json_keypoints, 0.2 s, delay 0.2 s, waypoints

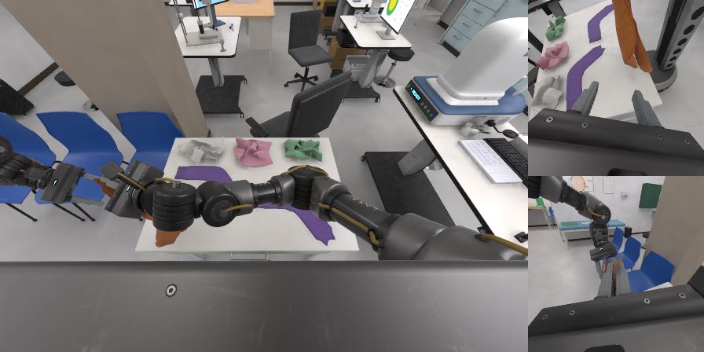R 333 355 1208, 40 90 -17, 90 -35 27, 4. L 381 522 1038, -3 -78 -63, -87 34 -37, 60. Base. Camera 120 0 1553, 53 0 -85, 0 -100 0
{"right": {"points": [284.9, 246.4, 1228.2, 322.3, 358.7, 1204.8, 343.5, 350.4, 1211.1]}, "left": {"points": [384.7, 615.2, 1113.1, 346.1, 535.0, 1023.3, 415.0, 508.3, 1052.8]}, "base": [0.0, 0.0, 0.000]}

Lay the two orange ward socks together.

{"right": {"points": [339.5, 266.6, 1167.8, 373.7, 377.7, 1136.2, 392.3, 371.2, 1139.7]}, "left": {"points": [384.6, 615.4, 1112.7, 346.3, 535.1, 1023.1, 414.6, 508.7, 1052.2]}, "base": [0.2, 0.0, -0.001]}
